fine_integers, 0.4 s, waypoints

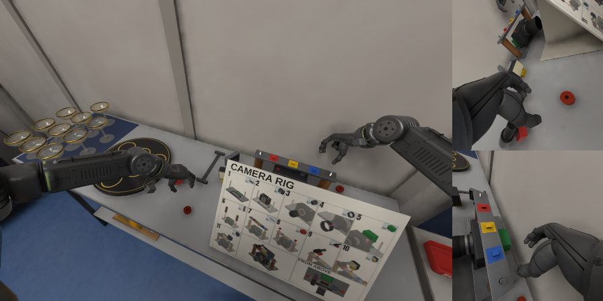R 612 -295 981, -11 16 -98, 93 37 -4, 45, tips 12 10 105, 20 68 105, 5 69 105, -9 33 56, -19 34 49. L 500 209 873, 0 1 -100, -52 86 1, 46, tips 13 -10 105, 20 -69 106, 5 -69 105, -8 -34 55, -18 -33 50. Base. Camera 136 9 1435, 71 8 -70, 11 -99 0
61224,-29526,98115,-16632,-24481,-1130,4547,1226,1030,10469,1989,6819,10522,528,6855,10508,-879,3332,5564,-1858,3403,4859,50048,20859,87313,-8406,30207,187,4616,1260,-1012,10453,1995,-6908,10558,544,-6867,10536,-797,-3365,5534,-1794,-3264,5036,0,0,0

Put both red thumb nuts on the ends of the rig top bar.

60387,-39495,87688,-18337,-25366,-30,4567,1236,1019,10469,1985,6908,10517,524,6861,10504,-887,3400,5485,-1827,3406,4784,44626,18630,86075,-3637,31222,62,4577,1257,-1002,10451,1999,-6940,10557,543,-6917,10529,-801,-3364,5542,-1780,-3266,5045,2,2,3
